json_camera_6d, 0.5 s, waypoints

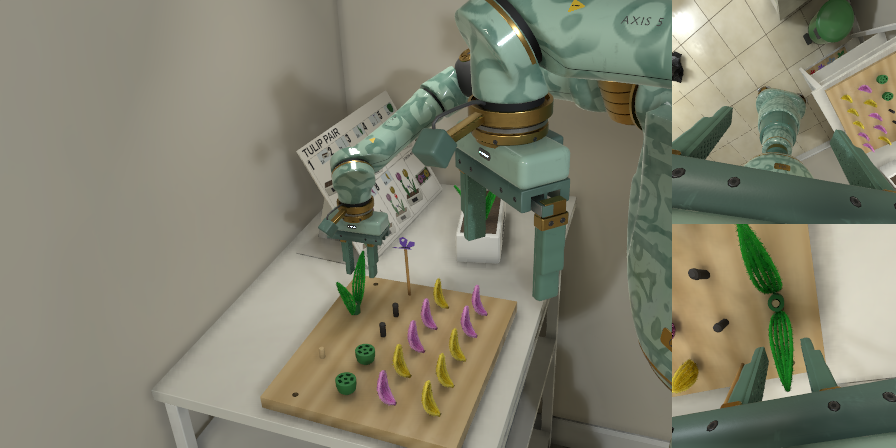R 50 87 1362, 10 88 47, -90 -12 42, 37. L 160 28 653, 10 88 47, -34 -41 85, 110. Base. Camera 817, -10 -88 -47
{"right": {"position": [0.050, 0.087, 1.362], "rotation": [-0.426, 0.462, -0.778, -0.900, -0.125, 0.418], "gripper": 0.037}, "left": {"position": [0.160, 0.028, 0.653], "rotation": [-0.935, 0.244, -0.256, -0.339, -0.412, 0.846], "gripper": 0.110}, "base": [0.000, 0.000, 0.000]}

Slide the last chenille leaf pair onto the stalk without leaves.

{"right": {"position": [0.051, 0.091, 1.364], "rotation": [-0.425, 0.467, -0.775, -0.899, -0.117, 0.422], "gripper": 0.020}, "left": {"position": [0.161, 0.028, 0.653], "rotation": [-0.936, 0.243, -0.256, -0.338, -0.413, 0.846], "gripper": 0.110}, "base": [0.000, 0.000, 0.001]}
